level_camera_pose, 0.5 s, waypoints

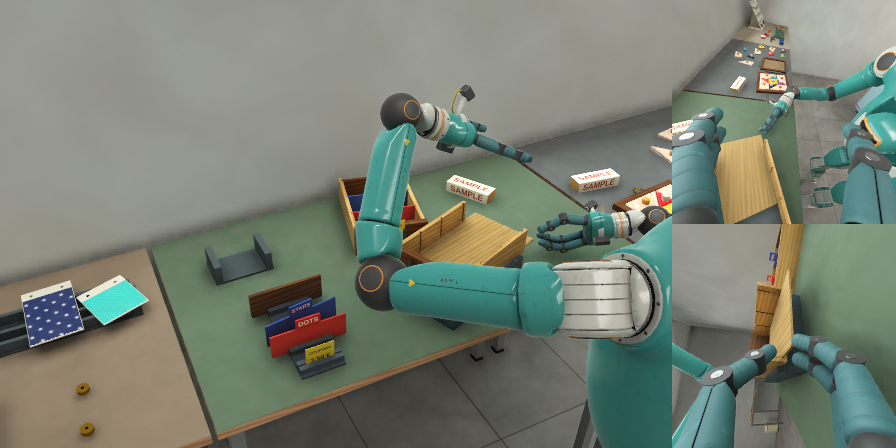R 450 899 1220, -98 18 9, 19 95 23, 16, tips 0 -17 146, 12 16 146, -12 16 146. L 294 609 1118, 84 45 30, 39 -13 -91, 126, tips 0 75 145, 12 -74 147, -12 -74 147. Base. Camera 970, -2 57 82, 100 3 0
R612725555402518509519595523016t500500500i500500500m500500500 L573652530584545530539487409126t500500500i500500500m500500500 B500500500

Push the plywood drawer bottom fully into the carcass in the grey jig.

R612719561405528485511572568016t500501499i500501500m500501500 L573652529
